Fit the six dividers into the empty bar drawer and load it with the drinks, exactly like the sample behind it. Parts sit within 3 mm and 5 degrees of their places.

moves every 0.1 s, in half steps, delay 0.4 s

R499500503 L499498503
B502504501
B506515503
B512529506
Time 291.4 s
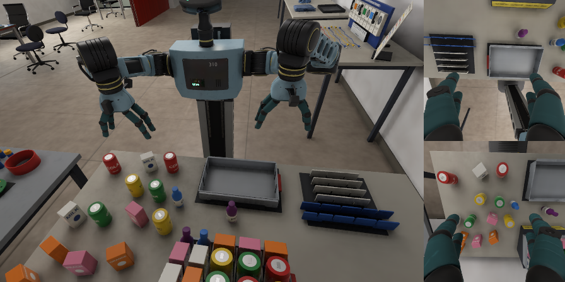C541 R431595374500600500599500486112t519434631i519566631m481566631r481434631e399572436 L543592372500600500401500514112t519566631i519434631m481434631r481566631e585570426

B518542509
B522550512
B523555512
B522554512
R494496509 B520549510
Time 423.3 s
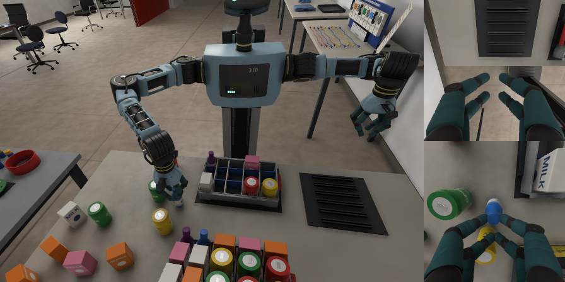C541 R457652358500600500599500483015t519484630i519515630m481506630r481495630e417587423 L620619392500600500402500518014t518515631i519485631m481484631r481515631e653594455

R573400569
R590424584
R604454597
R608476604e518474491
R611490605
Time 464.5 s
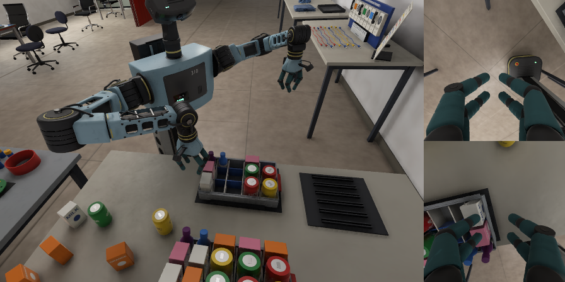C541 R470643379500600499409500541045t519469631i519531631m481531631r481470631e398578355 L579619474500600500418500443014t518515631i519485631m481484631r481515631e557594541

R361500418499564503500e406564601
R361500418499564503500e426558596
R362502420499564503500e442556590
R361502421499564503500e461542575
R361502421499564503500e472534563
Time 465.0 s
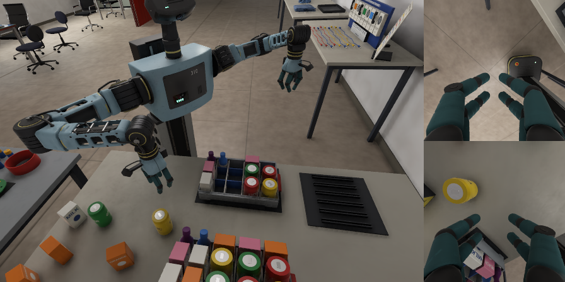C541 R443643362501600500437500577045t519469631i519531631m481531631r481470631e367592371 L579619474500600500418500443014t518515631i519485631m481484631r481515631e557594541

R362502423499564503500
R361500421499564503500e483502537
R361500421498564504500
R361500421498564504500
R363500422498564504500
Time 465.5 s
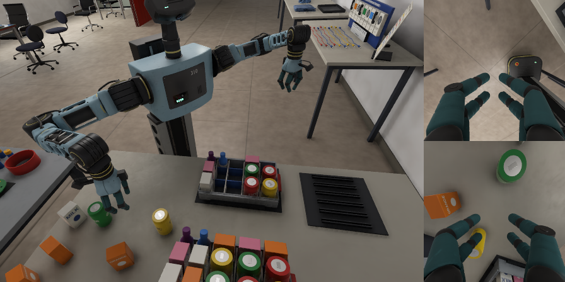C541 R415643345501600501477500597045t519469631i519531631m481531631r481470631e354602390 L579619474500600500418500443014t518515631i519485631m481484631r481515631e557593541

R369500427499560503500e504494488
R382500431499556503500
R407508448499542503500
R437514465497530502500
R465512482
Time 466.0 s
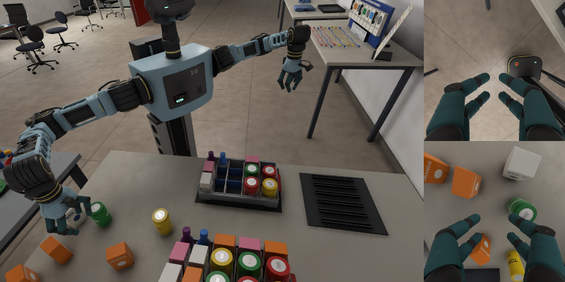C541 R387644328501600501522499597045t519469631i519531631m481531631r481470631e352602395 L578619474500600500418500443014t518515631i519485631m481484631r481515631e557594541

R484506494
hold
hold
hold
hold
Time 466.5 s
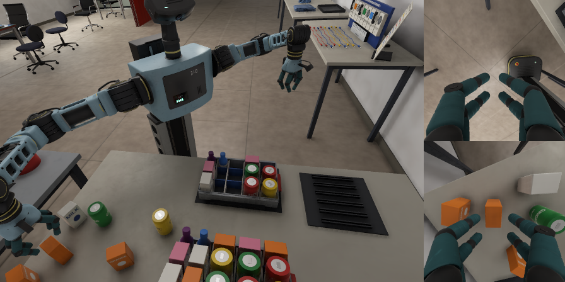C541 R369645318501600501549499587045t519469631i519531631m481531631r481470631e353601392 L578619474500600500418500443014t518515631i519485631m481484631r481515631e557594541

hold
hold
R502498503
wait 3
R498512501
R499524503
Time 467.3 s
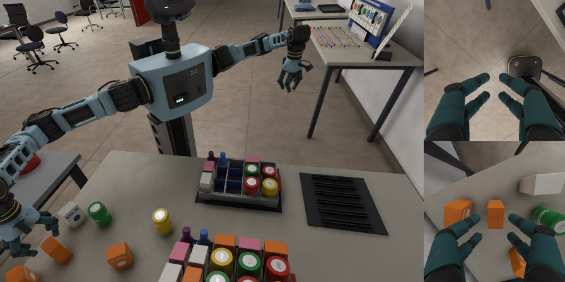C541 R368646318500600500550500587045t519469631i519531631m481531631r481470631e353601392 L578619474500600500418500443014t518515631i519485631m481484631r481515631e557593541

R499540503
R499548503
R499544503
R499534503500502500500
R499518503
hold
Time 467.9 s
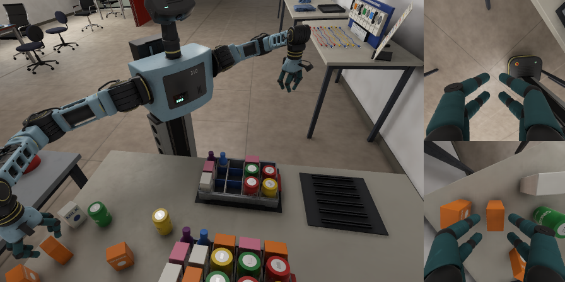C541 R369649318500600500550500587045t519469631i519531631m481531631r481470631e353601392 L578619474500600500418500443014t518515631i519485631m481484631r481515631e557593541

R499500503500500500500
hold
hold
Rt500505500i500495500m500495500r500505500
hold
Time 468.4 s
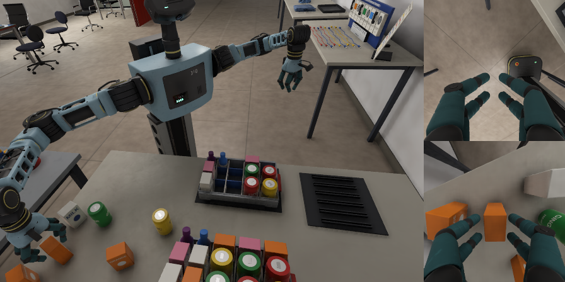C541 R369656318500600500551500586045t519469631i519531631m481531631r481470631e353601393 L578619474500600500418500443014t518515631i519485631m481484631r481515631e557593541

Rt500506500i500494500m500495500
Rt500506500i500494500m500495500r500505500
Rt500506500i500494500m500495500r500505500
Rt500502499i500498499m500499499r500501500
R498500501t500510496i500485495m500486495r500513496
Rt500518493i500472488m500472489r500526490
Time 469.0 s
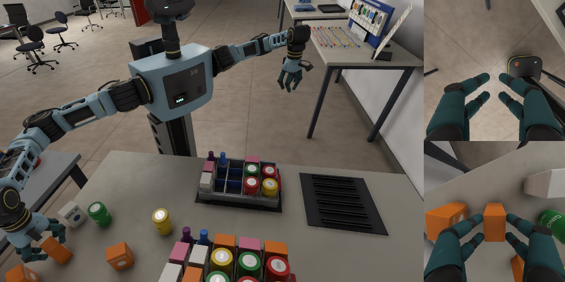C541 R369656318500600500550500586035t519475631i519526631m481526631r481474631e353601393 L578619474500600500418500443014t518515631i519485631m481484631r481515631e557593541

Rt500524489i500463482m500464483r500534483
Rt500524490m500465484r500533484
R499488503t500523491e502508499
R499468503
R508438505500502500500
R518404510500504500500
R544386519500510500500
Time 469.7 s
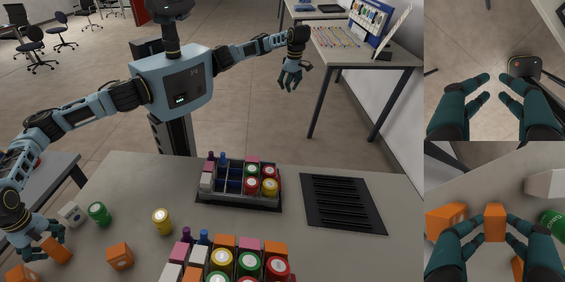C541 R368656318500600500550500586030t519478630i519524631m481524631r481477630e353601393 L578619474500600500418500443014t518515631i519485631m481484631r481515631e557593541

R574384533501520502500e501472490
R607406547501528502500e501462487
R631438558501536502500e503462486
R647466565501540502500
R653486567503542501500
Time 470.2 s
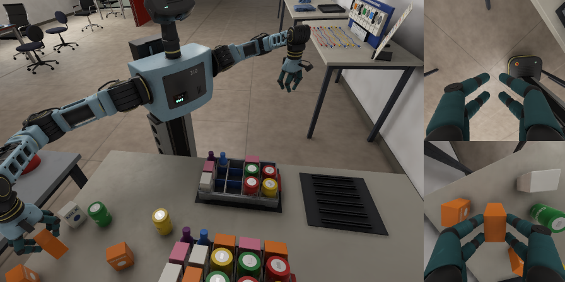C541 R371643319500600500552500585030t519478630i519524631m481524631r481477630e353601392 L578619474500600500418500443014t518515631i519485631m481484631r481515631e557593541

R654494569503542501500
R654498569502542499500
R654500569502542499500
R656500571502542499500
R656500571502542499500
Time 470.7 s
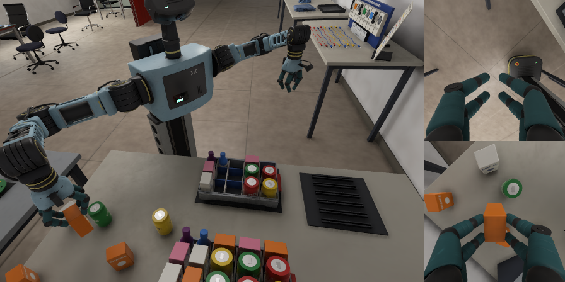C541 R397630329498600499572502570030t519478630i519524631m481524631r481477630e354595389 L578619474500600500418500443014t518515631i519485631m481484631r481515631e557593541

R656498571500542500500
R654500569500542500500e603474412
R654498569500542500500e617470415
R654498569500542500500e629464423
R654498569500542500500
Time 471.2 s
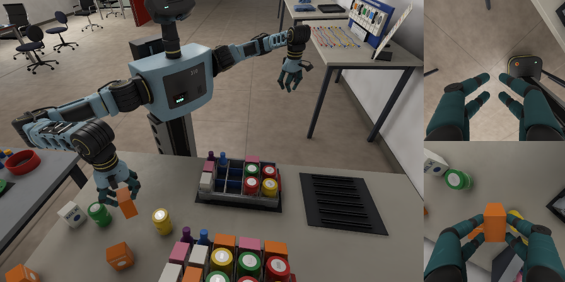C541 R429630343496600500589503545030t519478630i519524631m481524631r481477630e363591375 L578619474500600500418500443014t518515631i519485631m481484631r481515631e557593541

R656498571499542498500
R656500571499542498500
R647500569499540498500
R634500563499536498500e646480494
R609498551499530498500e616484503
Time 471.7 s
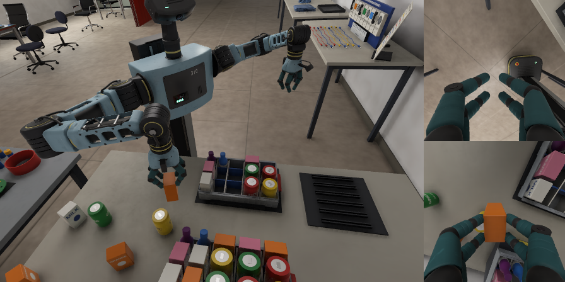C541 R461630356495600501598505517030t519478630i519524631m481524631r481477630e388585358 L579619474500600500418500443014t518515631i519485631m481484631r481515631e557594541

R579498537499522498500e584486508
R547498524499514498500
hold
R506500506
hold
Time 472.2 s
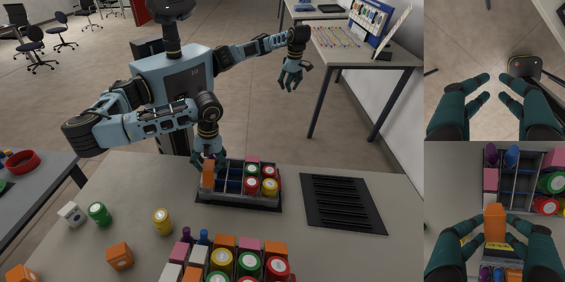C541 R490630369493600501599507489030t519478630i519524631m481524631r481477630e419580353 L579619474500600500418500443014t518515631i519485631m481484631r481515631e557594541

hold
hold
hold
hold
R496498500
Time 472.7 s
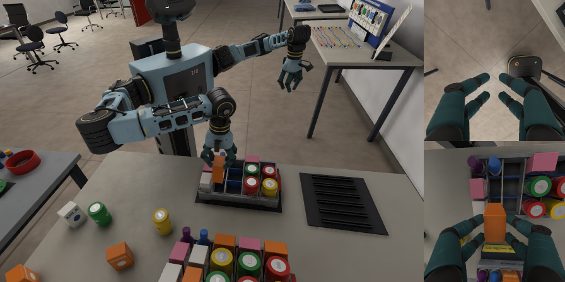C541 R497630372494600501598506483030t519478630i519524631m481524631r481477630e426579354 L579619474500600500418500443014t518515631i519485631m481484631r481515631e557594541

R494498499
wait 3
R497514502499498498500
R495532503
R495550503
R497560502
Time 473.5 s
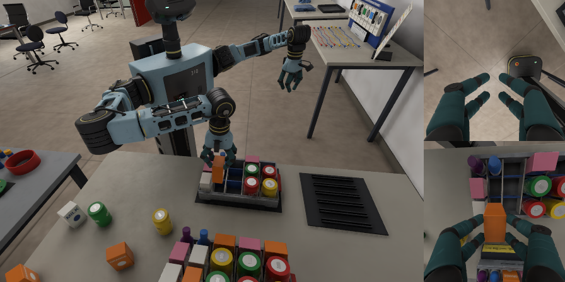C541 R497630372494600501598506483030t519478630i519524631m481524631r481477630e425579354 L579619474500600500418500443014t518515631i519485631m481484631r481515631e557594541

R497566502
R497568502
R496566500
R497562499e502520499
R497552499
